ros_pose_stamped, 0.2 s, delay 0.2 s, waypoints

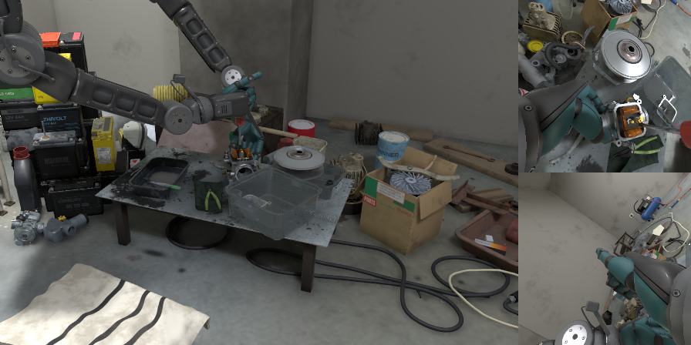R 487 93 246, 40 91 4, 91 -40 3, 0, tips 66 95 80, 23 43 66, 5 43 66, -11 40 63. L 471 73 58, -35 -73 -58, -78 -12 62, 26, tips 17 -18 124, 15 -75 125, 7 -43 74, -10 -40 66. Base. Camera 459 -1126 639, 4 89 -46, 100 -4 2
right_pose: {position: {x: 0.4871, y: 0.0935, z: 0.2457}, orientation: {x: -0.574, y: -0.386, z: -0.611, w: 0.386}}
right_gripper: {position: 0.0000}
right_thumb: {thumb_x: 0.0661, thumb_y: 0.0948, thumb_z: 0.0797}
right_index: {index_x: 0.0226, index_y: 0.0426, index_z: 0.0663}
right_middle: {middle_x: 0.0048, middle_y: 0.0431, middle_z: 0.0661}
right_ring: {ring_x: -0.0115, ring_y: 0.0397, ring_z: 0.0628}
left_pose: {position: {x: 0.4711, y: 0.0730, z: 0.0577}, orientation: {x: 0.745, y: -0.486, z: 0.060, w: 0.454}}
left_gripper: {position: 0.0265}
left_thumb: {thumb_x: 0.0172, thumb_y: -0.0176, thumb_z: 0.1243}
left_index: {index_x: 0.0150, index_y: -0.0748, index_z: 0.1253}
left_middle: {middle_x: 0.0066, middle_y: -0.0435, middle_z: 0.0743}
left_ring: {ring_x: -0.0099, ring_y: -0.0401, ring_z: 0.0659}
base: {forward: 0.0000, left: 0.0000, turn_left: 0.000}

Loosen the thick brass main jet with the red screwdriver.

right_pose: {position: {x: 0.4879, y: 0.0924, z: 0.2489}, orientation: {x: -0.572, y: -0.390, z: -0.609, w: 0.387}}
right_thumb: {thumb_x: 0.0641, thumb_y: 0.0958, thumb_z: 0.0800}
right_index: {index_x: 0.0230, index_y: 0.0441, index_z: 0.0619}
right_middle: {middle_x: 0.0048, middle_y: 0.0458, middle_z: 0.0623}
right_ring: {ring_x: -0.0117, ring_y: 0.0423, ring_z: 0.0611}
left_pose: {position: {x: 0.4714, y: 0.0724, z: 0.0571}, orientation: {x: 0.745, y: -0.486, z: 0.060, w: 0.454}}
left_gripper: {position: 0.0184}
left_thumb: {thumb_x: 0.0152, thumb_y: -0.0249, thumb_z: 0.1238}
left_index: {index_x: 0.0155, index_y: -0.0673, index_z: 0.1248}
left_middle: {middle_x: 0.0066, middle_y: -0.0435, middle_z: 0.0723}
left_ring: {ring_x: -0.0099, ring_y: -0.0401, ring_z: 0.0639}
base: {forward: -0.0001, left: -0.0003, turn_left: 0.000}
